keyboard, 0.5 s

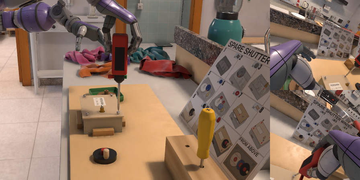R -33 191 873, -2 100 0, 100 2 4, 36, tips 14 20 124, 22 70 125, 4 71 125, -13 71 122. L -141 247 1130, 16 54 -82, -98 1 -19, 85, tips 15 3 125, 21 -96 126, 4 -97 125, -12 -98 122. Base. Camera 445, 1 33 94, 100 -3 0

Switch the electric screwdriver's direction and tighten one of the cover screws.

R> d1 f14 x15 L> x1
